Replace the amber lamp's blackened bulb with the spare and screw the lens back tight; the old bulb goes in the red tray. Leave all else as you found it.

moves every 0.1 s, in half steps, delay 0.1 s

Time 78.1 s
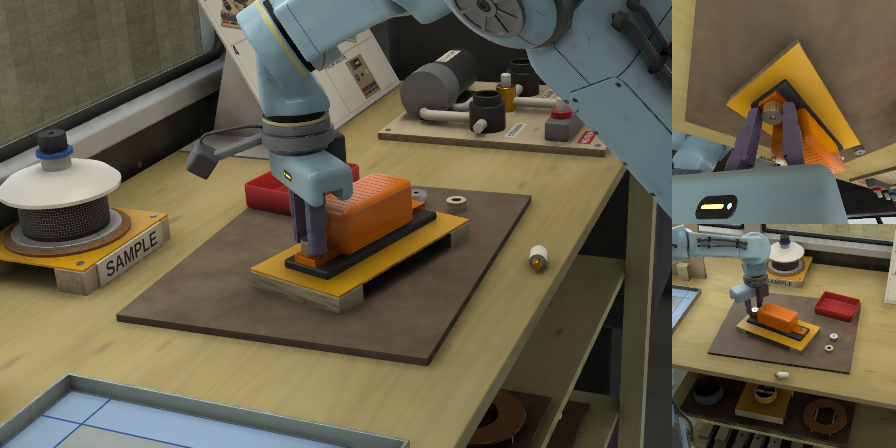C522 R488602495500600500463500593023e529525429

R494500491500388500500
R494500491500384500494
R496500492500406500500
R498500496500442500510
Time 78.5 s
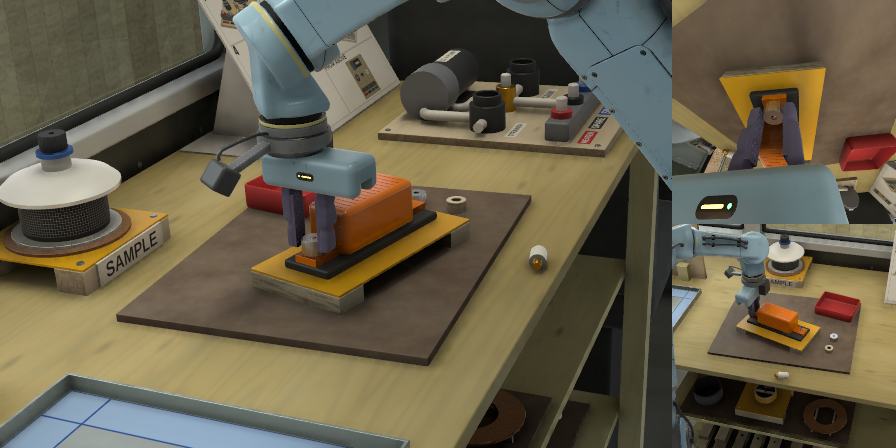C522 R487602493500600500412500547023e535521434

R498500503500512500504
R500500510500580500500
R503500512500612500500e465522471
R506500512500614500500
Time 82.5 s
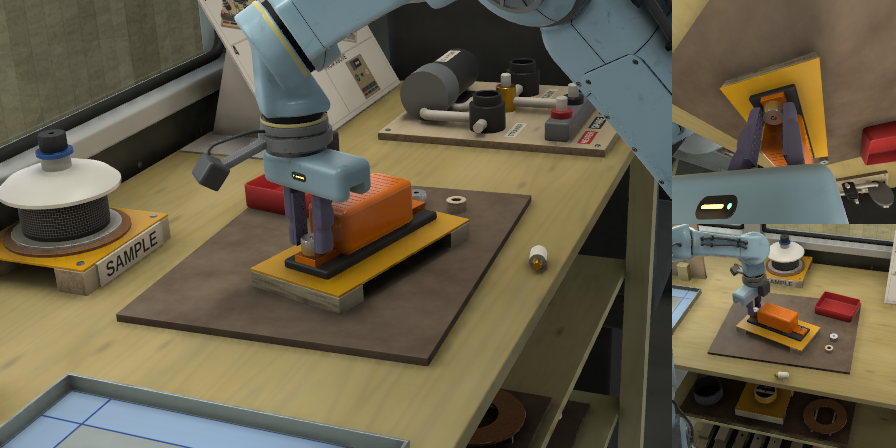C522 R487602494500600500422500563023e534522433

R498498493500442500510
R498500503500514500504
R499500512500580500500
R503500512500614500500
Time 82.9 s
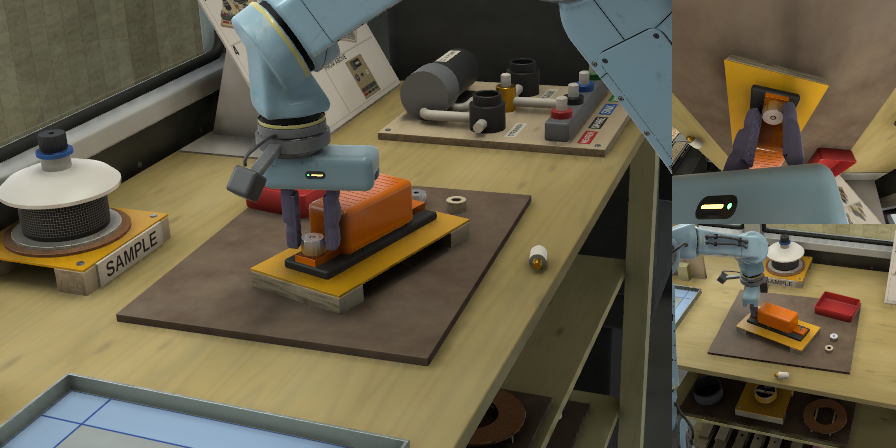C522 R487602493500600500405500530028e537520436

R507500510500614500500e464524468
R508500506500594500500
R506500502500558500492
R502500497500486500500
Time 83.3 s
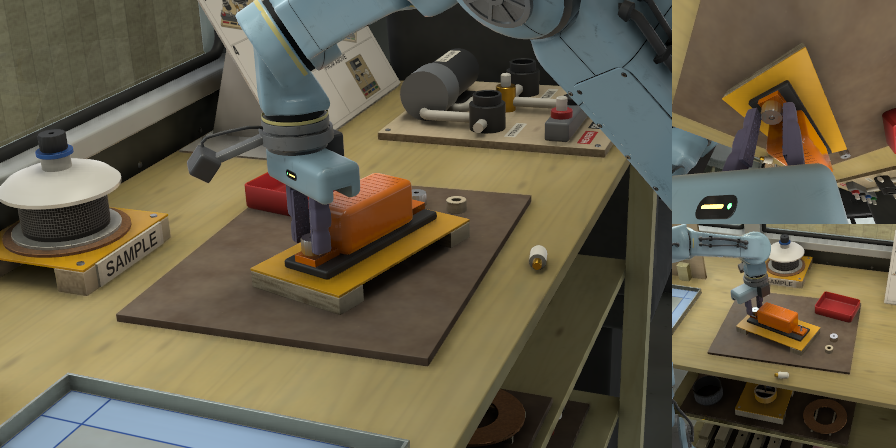C522 R488602495500600500454500589027e530525430

R495500494500420500500
R494500491500388500500
R496500489500386500494
R497500490500406500500
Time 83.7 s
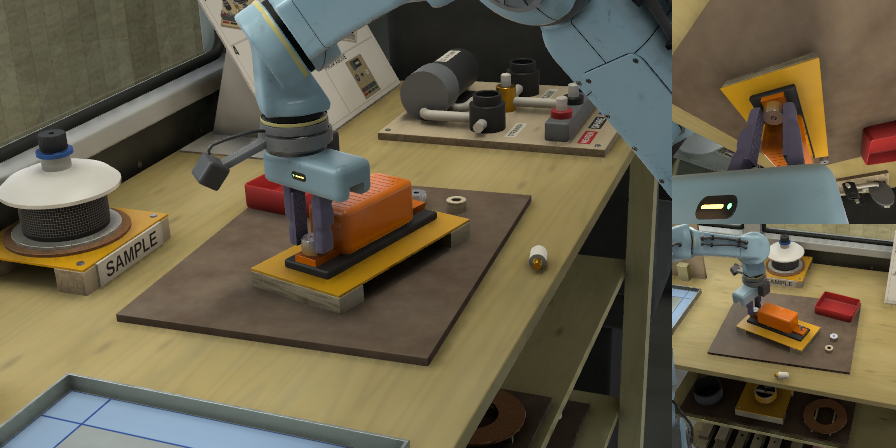C522 R487602494500600500423500563023e534522433

R498500493500442500510
R498500503500512500504
R499500512500580500500
R502500514500614500500e466524472
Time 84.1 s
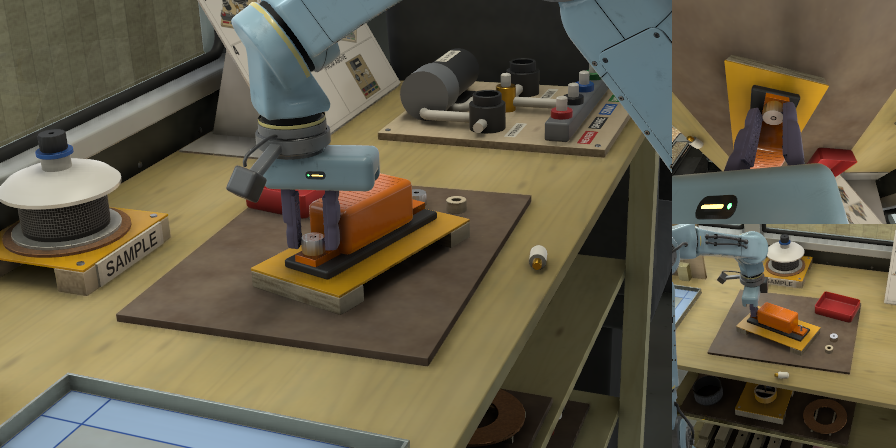C522 R487602493500600500405500530027e537520436

R507500510500616500500e466524469
R508500506500594500500e473520472
R508500503500558500492
R501500496500486500500
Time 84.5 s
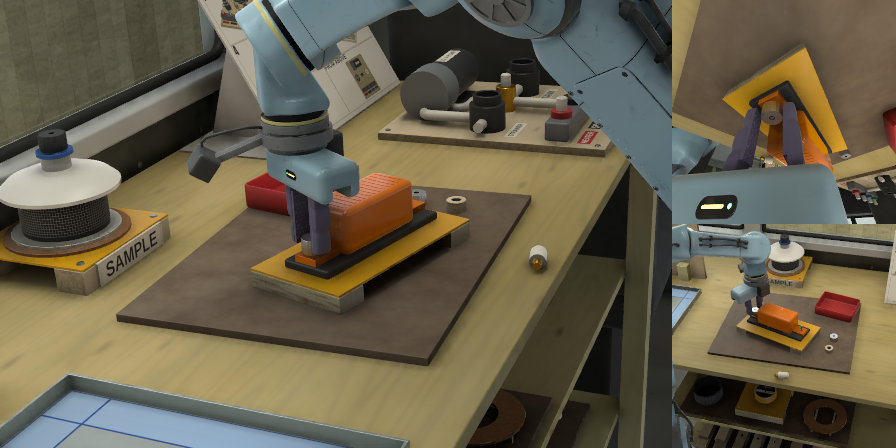C522 R488602495500600500455500589027e530525430

R495500494500420500500
R493500490500386500500
R494500488500386500495
R496500489500406500500
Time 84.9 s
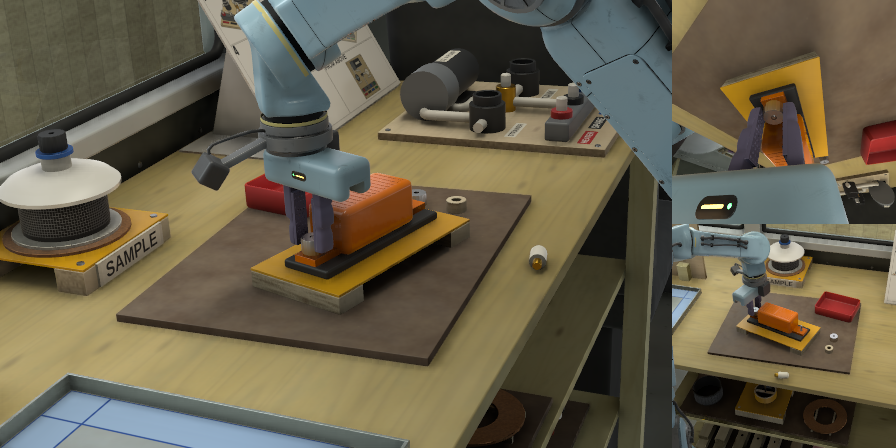C522 R487602494500600500423500563022e534522433

R498500493500442500510
R499500502500512500504
R500500510500580500500
R502500514500612500500e466522472
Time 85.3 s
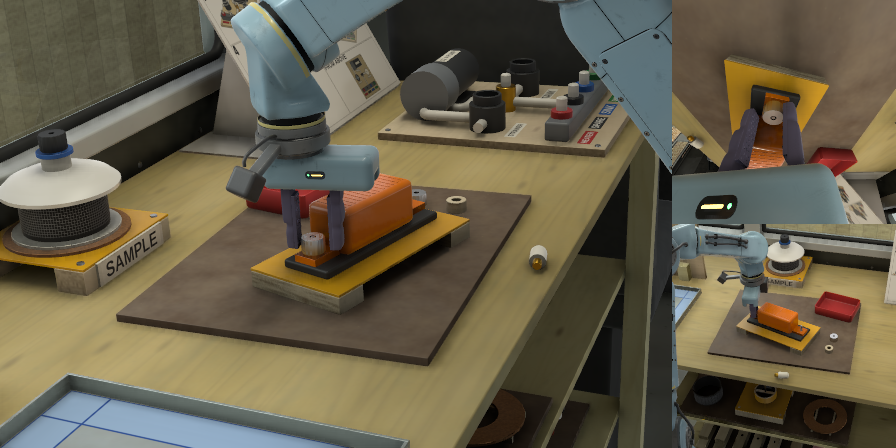C522 R487602493500600500405500531032e537520436

R506500512499616502500e466524469
R508500506499596502500
R509500502500558500492
R501500496500486500500
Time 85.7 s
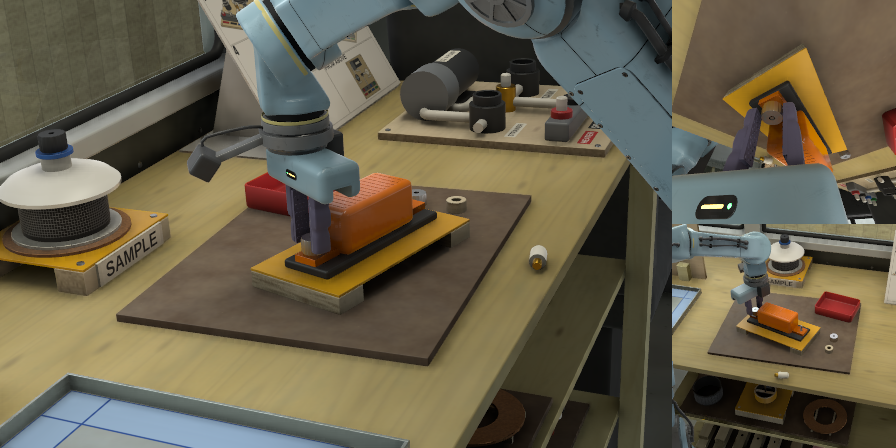C522 R488602495500600500454500589026e530525430

R493500492500418500500
R493500490500386500500
R494500488500386500494
R496500489500406500500
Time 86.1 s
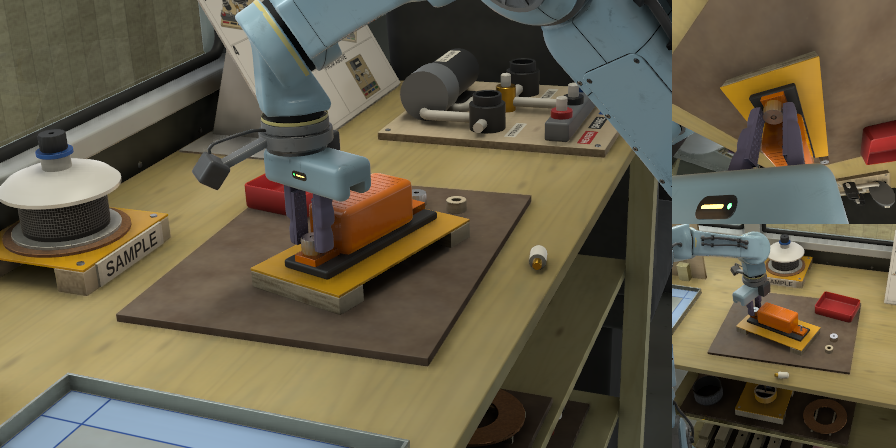C522 R487602494500600500423500564022e534522433

R498500493500442500510
R497500500500512500504
R498500509500580500500
R502500514500612500500e466520472
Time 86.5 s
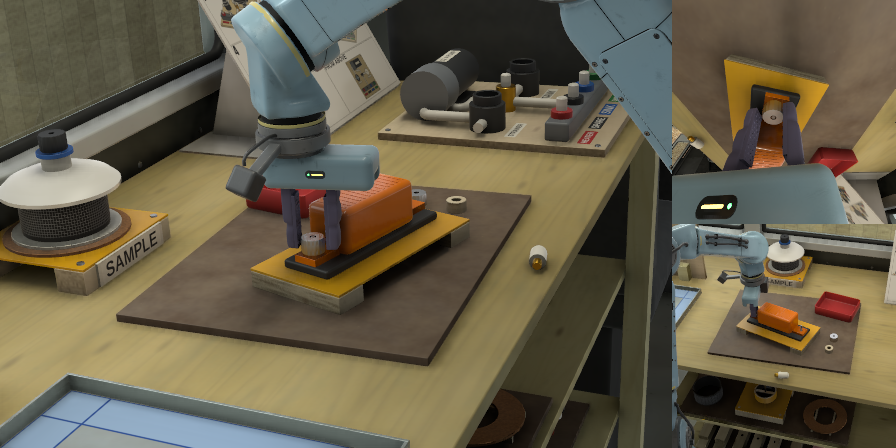C522 R487602493500600500405500531026e537520436

R508500513500614500500e466522469
R508500506500592500500e475518473
R507500500500558500492
R501500496500488500500
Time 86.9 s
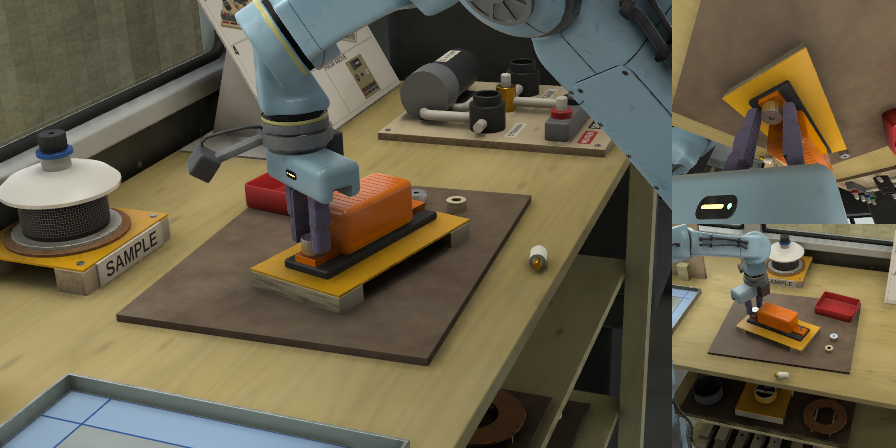C522 R488602495500600500454500589026e530524430

R495500494500420500500
R494500491500386500500
R496500489500384500494
R497500490500404500500
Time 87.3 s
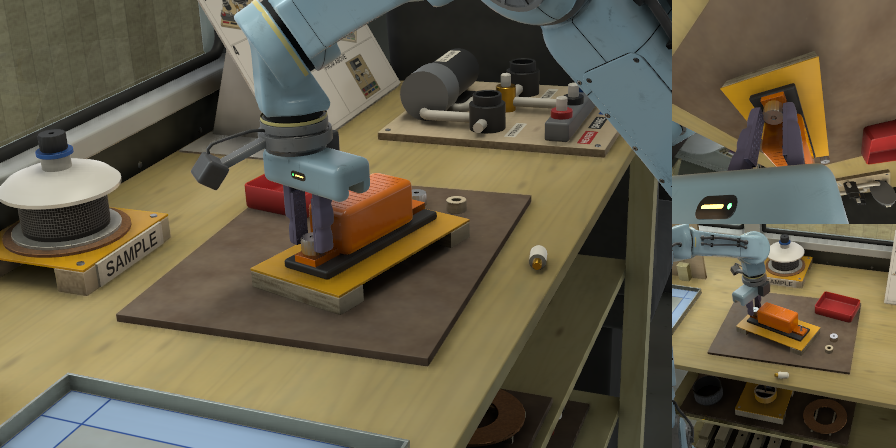C522 R487602494500600500423500564023e534522433

R498500493500434500500
R498500496500464500500
hold
hold
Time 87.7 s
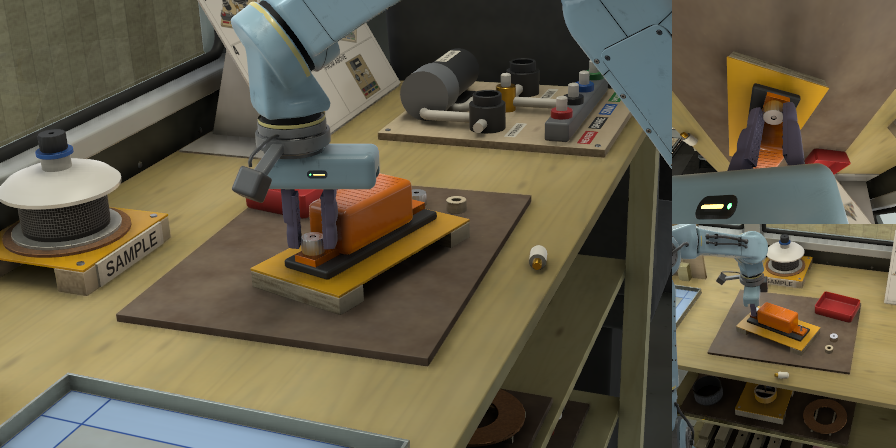C522 R487602492500600500401500516023e538519437

R498500506500548500510
R499500512500598500504e471518475
R503500515500618500500e465524471
R508500513499614502500
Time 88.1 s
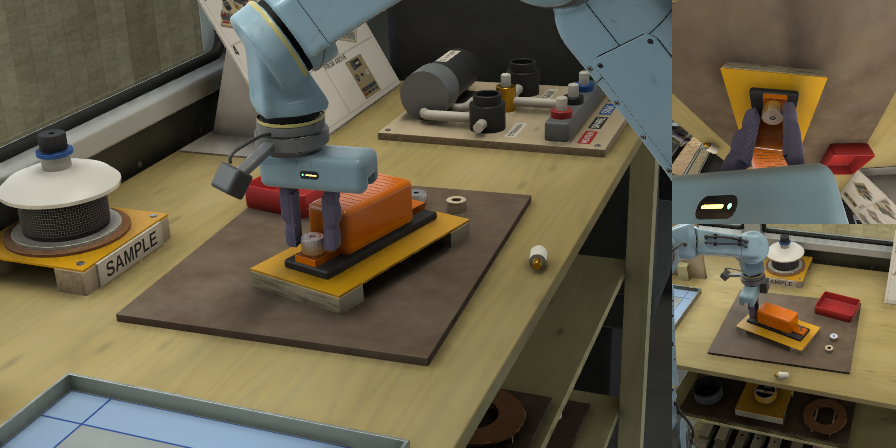C522 R487602493500600500413500549031e535521434

R508500509500596500500
R507500500500558500492
R501500496500486500500
R495500494502418501500
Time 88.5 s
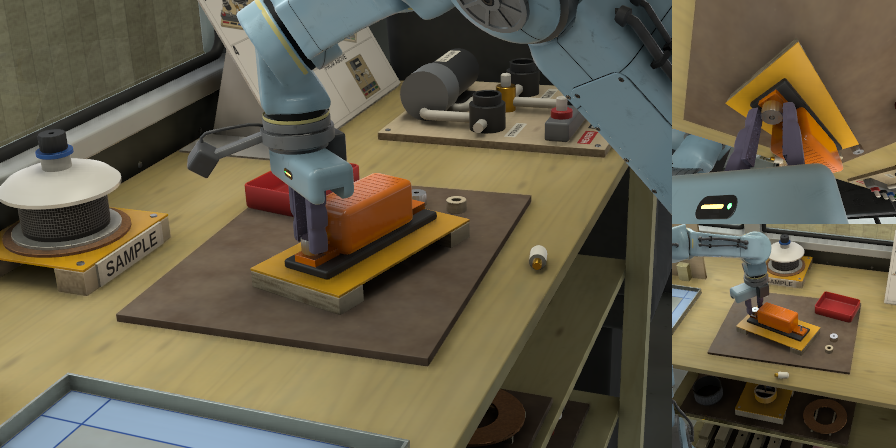C522 R488602495500600500463500593023e530525430

R493500490502386501500
R494500488500386500494
R497500490500406500500
R498500493500442500510
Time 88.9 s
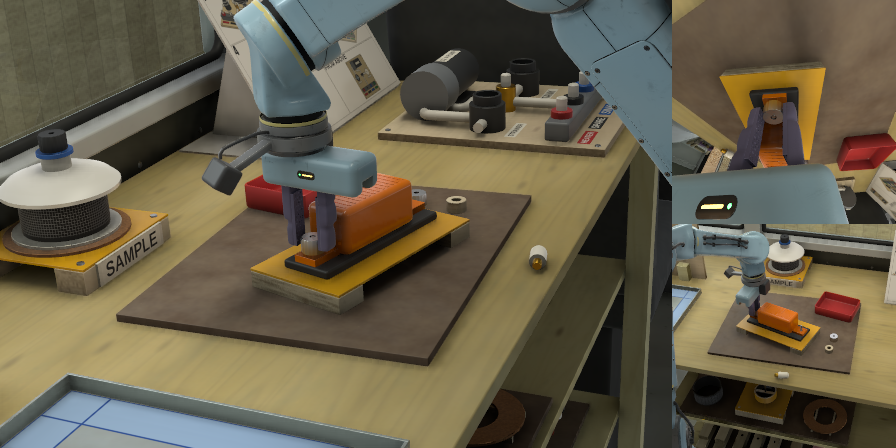C522 R487602493500600500411500546022e536521435

R499500502500514500504
R498500509500580500500
R502500514500614500500e465522471
R508500513500616500500e463524469
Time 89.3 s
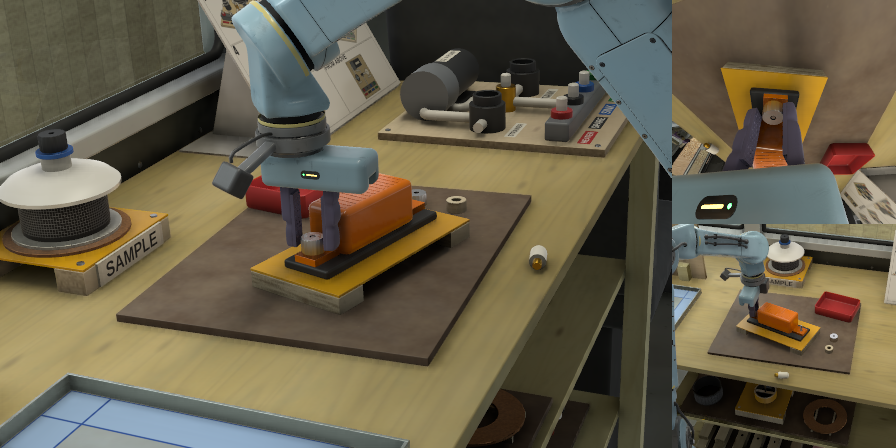C522 R487602493500600500412500548026e536521435

R510500507500596500500e472520474
R508500503500560500492
R501500496500486500500
R493500492500418500500
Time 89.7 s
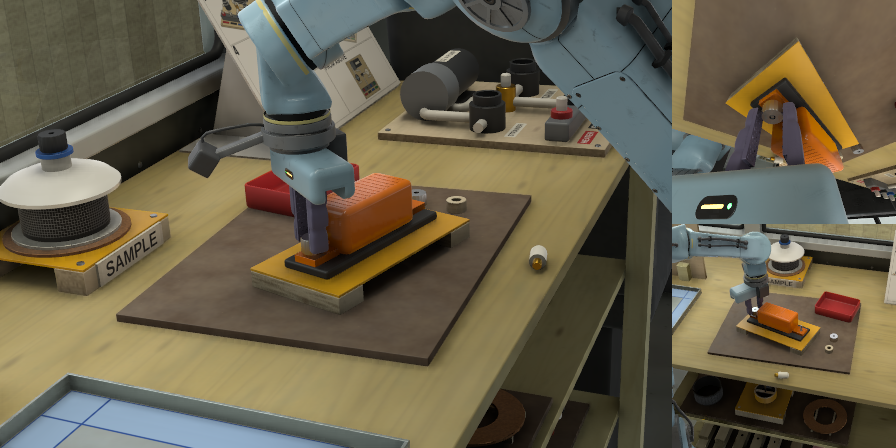C522 R488601495500600500463500593023e530525429

R493500490500386500500
R494500488500384500495
R496500489500406500500
R498500493500442500510
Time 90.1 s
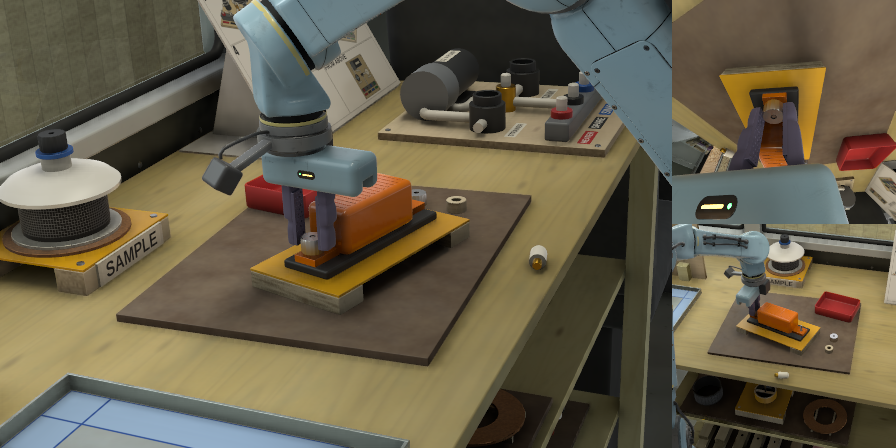C522 R487601493500600500411500545022e536520435

R497500500500512500504
R498500509500582500500
R503500512500612500500e466522472
R508500513500614500500e466524469
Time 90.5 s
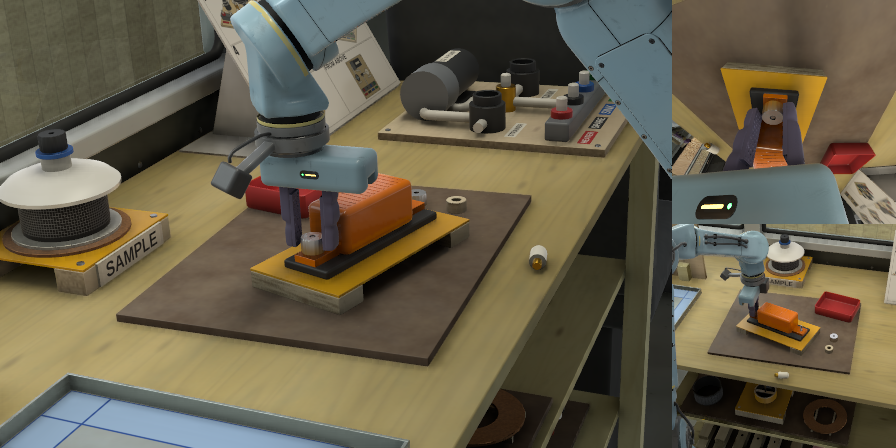C522 R487601493500600500413500549026e535521435

R507500508500592500500e474518475
R506500502499558502492e488510483
R502500497499486502500
R495500494500418500500
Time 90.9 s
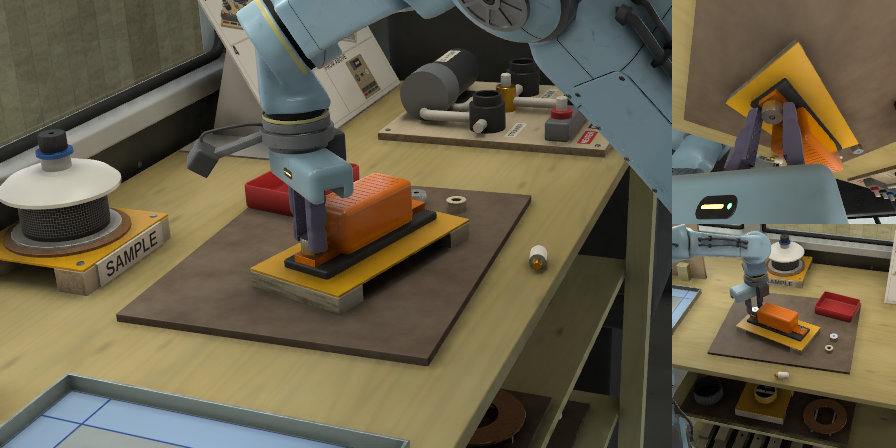C522 R488601495500600500463500593023e530525429

R494500491501386498500
R496500489502386501494
R497500490500408500500
R498500493500440500510
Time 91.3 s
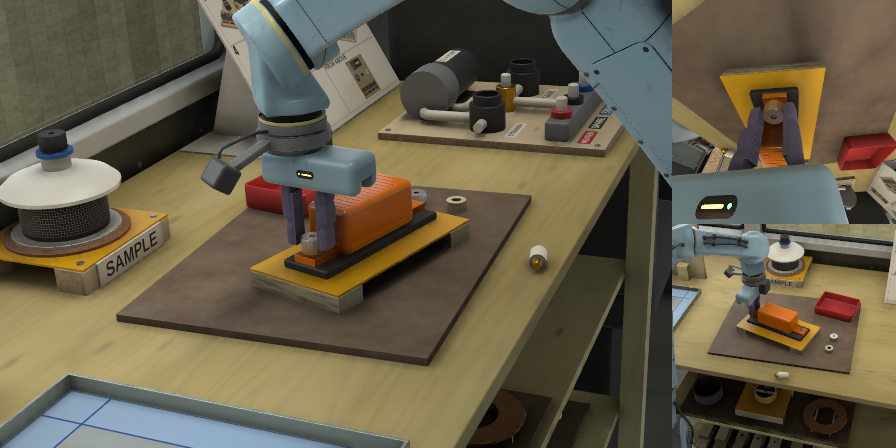C522 R487601493500600500411500546022e536521435

R499500502500514500504
R500500510500582500500
R502500514500614500500e466522472
R506500512500616500500e463524469
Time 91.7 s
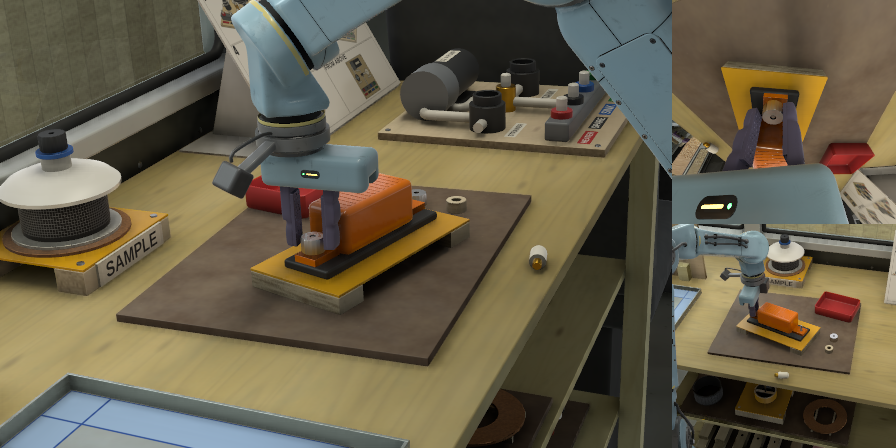C522 R487601493500600500412500548026e536521435

R508500506500594500500
R509500502500560500492
R502500497500488500500
R493500492500418500500
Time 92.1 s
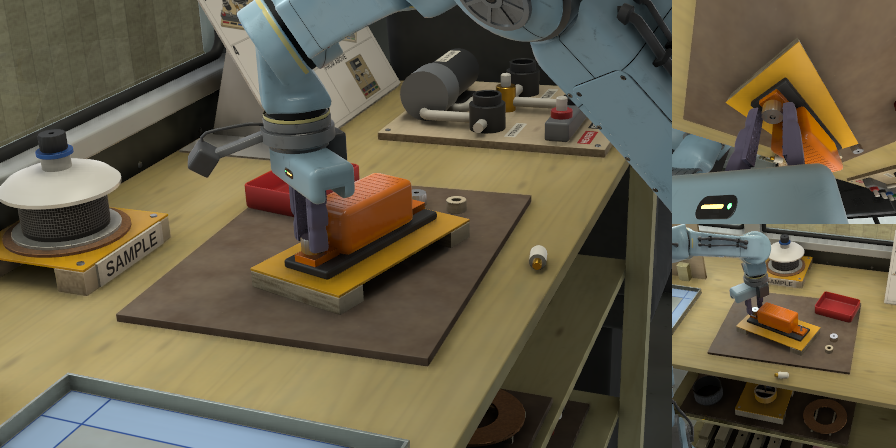C522 R488601495500600500462500593023e530525429

R493500490500384500500
R494500488500384500494
R496500489500404500500
R498500493500442500510
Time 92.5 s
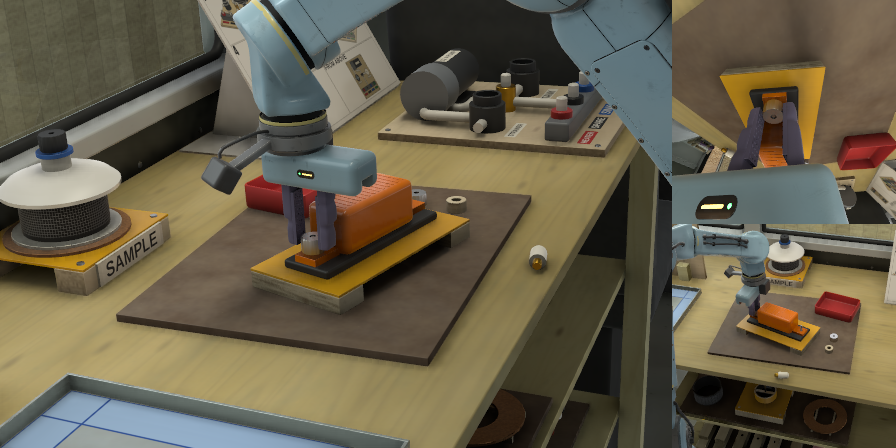C522 R487601493500600500411500545023e536520435

R499500502500514500504
R498500509500580500500
R502500514500614500500e466522472
R508500513499616502500e466524469
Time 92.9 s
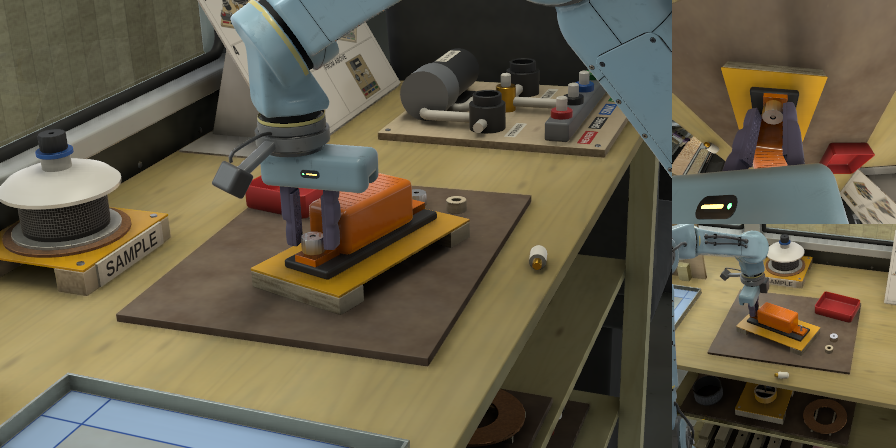C522 R487601493500600500412500548027e536521435

R508500506499592502500
R507500500500556500492
R502500497500488500500
R495500494500420500500
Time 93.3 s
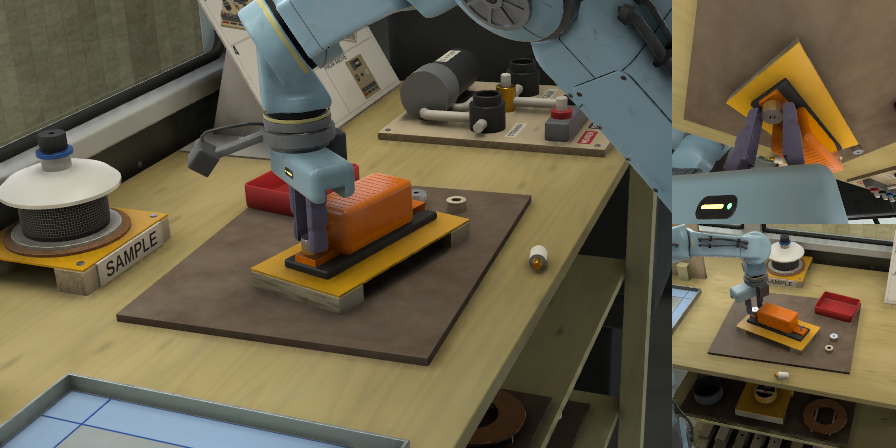C522 R488601495500600500462500593023e530525429

R493500490500386500500
R493500490500382500495
R496500489500408500500
R498500493502442501510
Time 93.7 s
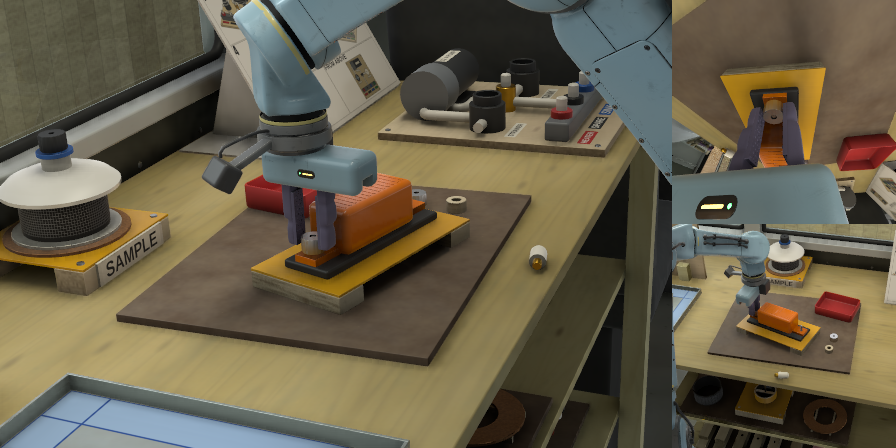C522 R487601493500600500411500545022e536521435

R499500502502512501504
R497500510500580500500
R502500514500614500500
R508500513500616500500e465522471
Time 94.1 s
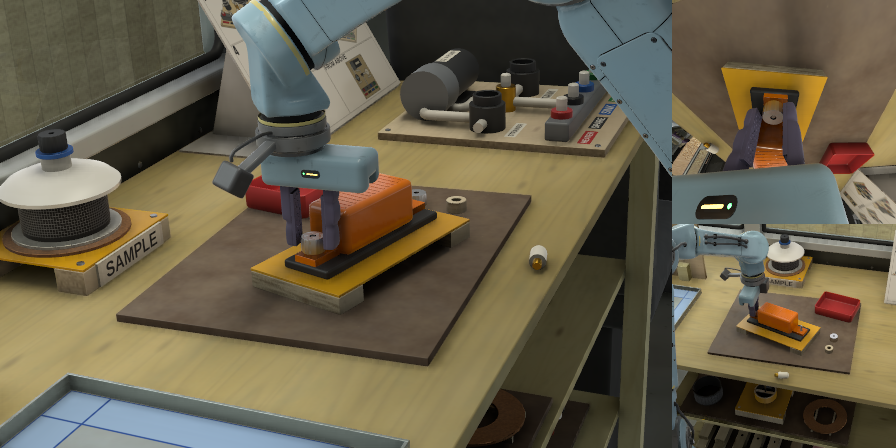C522 R487601493500600500412500548026e536521435

R510500507500594500500e471520473
R506502502499560502492
R501500496499486502500
R495500494500420500500
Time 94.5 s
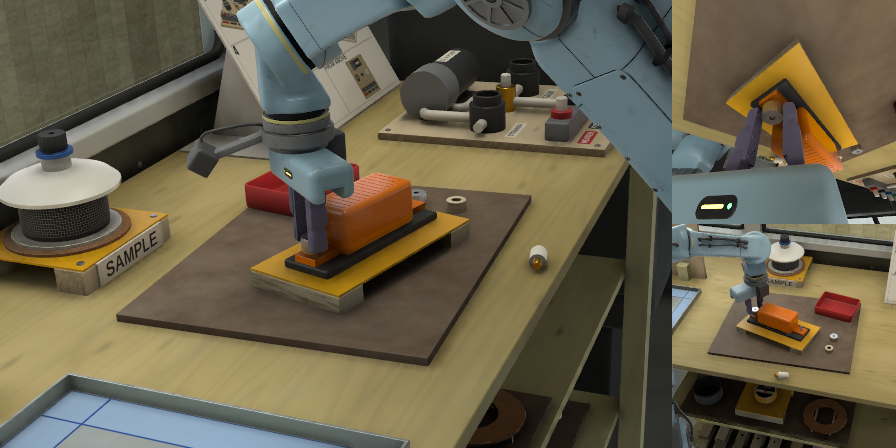C522 R488601495500600500462500593023e530524430

R494500491501388498500
R494500488501382498494
R497498490500404500500
R499498492500436500500
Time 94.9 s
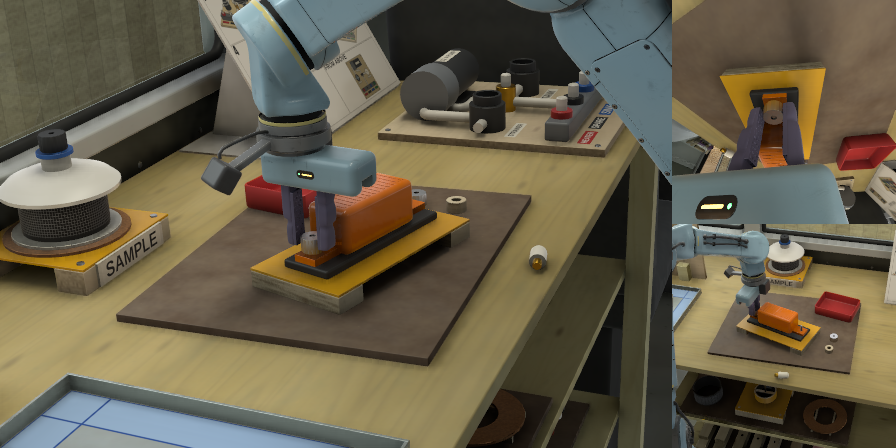C522 R487601493500600500411500545022e536520435

R499498494500466500500
R500498497500488500500
hold
hold
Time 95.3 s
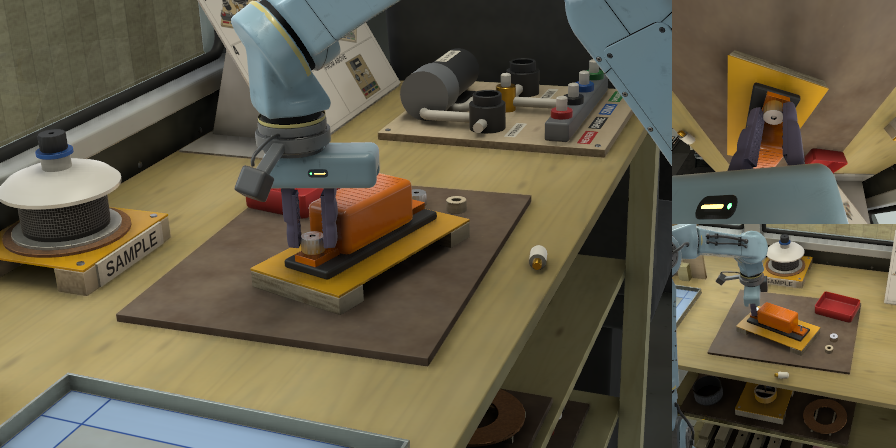C522 R487601492500600500401500515022e539519437

R498500506500550500510
R499500512500600500504e470518477
R502500514500620500500e465524471
R508500513499614502500e468522473
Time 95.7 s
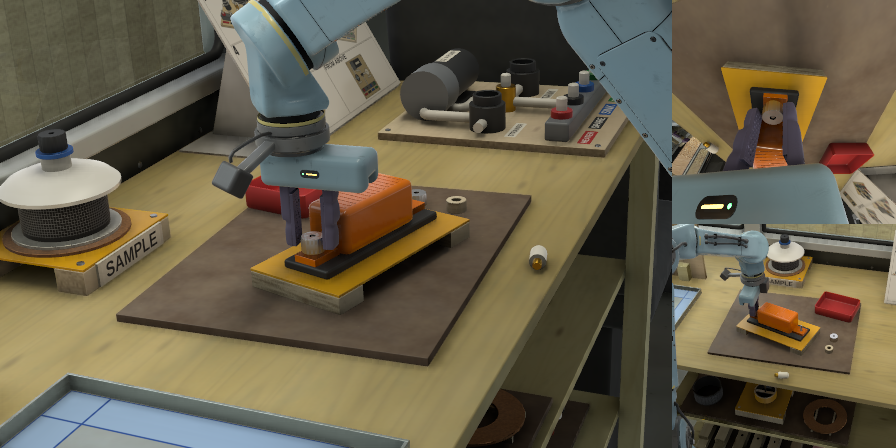C522 R487601493500600500413500549027e536521435

R508500509499592502500
R508500503500558500492
R502500497500488500500
R496500492500420500500
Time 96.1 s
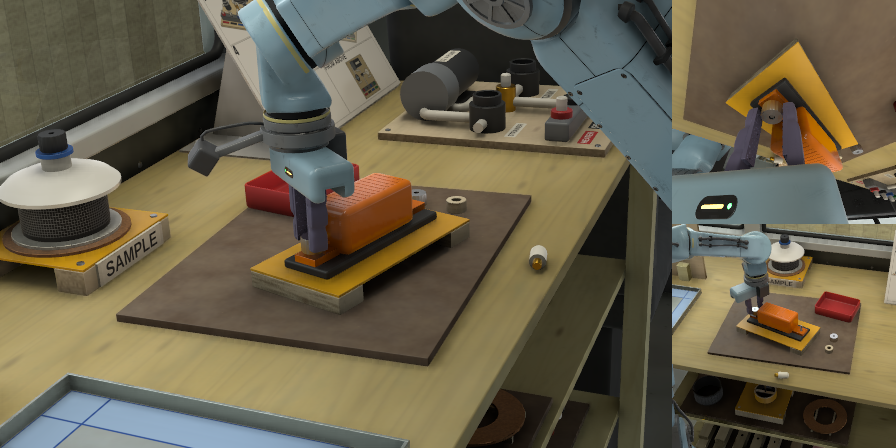C522 R488601495500600500462500593023e530524430

R494500488500386500500
R494500488501384498494
R496500489500404500500
R498500493500440500510
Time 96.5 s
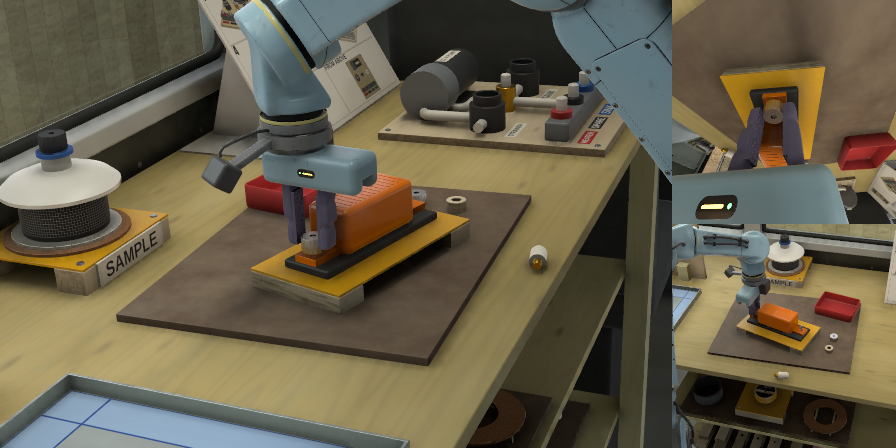C522 R487601493500600500411500546023e536520435

R497500500500512500504
R498500509500582500500
R502500514500614500500e466522472
R508500513500616500500e466524469
